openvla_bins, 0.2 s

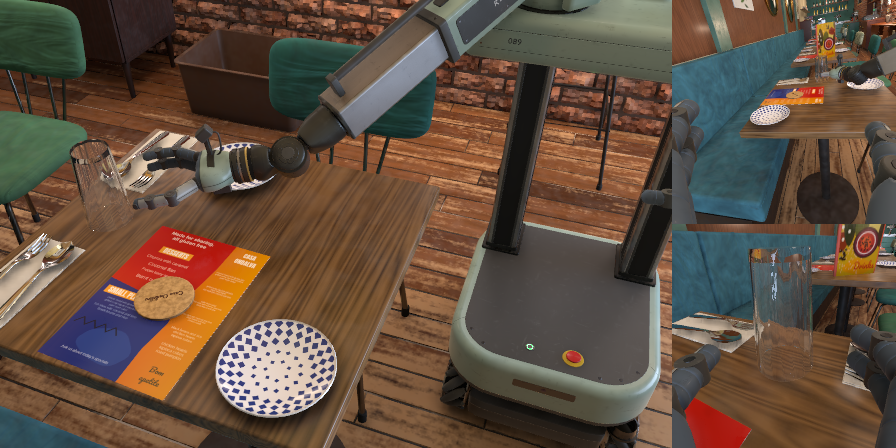R -317 -73 1068, -99 16 4, -7 -64 77, 103, tips 0 -61 145, 12 60 147, -12 60 147. L 378 1 705, -99 -3 17, 16 -45 88, 126, tips 0 75 145, 12 -74 147, -12 -74 147. Camera 687, -2 -77 -63

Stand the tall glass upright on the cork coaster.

126 129 129 128 128 128 206 128 130 128 128 126 128 128 126 128 128 128 128 128 128 128 255 128 128 128 128 128 128 128 128 128
